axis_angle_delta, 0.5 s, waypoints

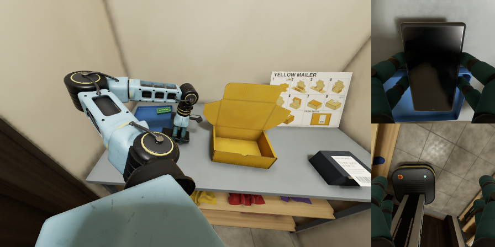R 415 -199 982, -1 0 -100, 0 -100 0, 112, tips 18 -66 131, 19 66 131, -19 66 131, -19 -66 131. L 207 493 869, -21 7 -97, -39 -92 1, 61, tips 19 39 131, 19 -39 131, -19 -39 131, -19 39 131. Base. Head 68 41. Camera 84 80 1310, 28 70 -65, 93 -37 0

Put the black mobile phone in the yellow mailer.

right position: 0.0 -0.1 0.0; rotation: 0.96 -0.29 0.01 0.1; thumb: 0.0 0.0 0.0; index: 0.0 0.0 0.0; middle: 0.0 -0.1 0.0; ring: 0.0 0.0 0.0
left position: 4.4 -6.1 7.2; rotation: 0.68 0.73 0.08 0.1; gripper: 4.7; thumb: 0.0 -2.5 -0.5; index: 0.0 3.7 -1.0; middle: 0.0 3.8 -1.1; ring: 0.0 -3.7 -1.0
base: 0.0 0.0 -0.1
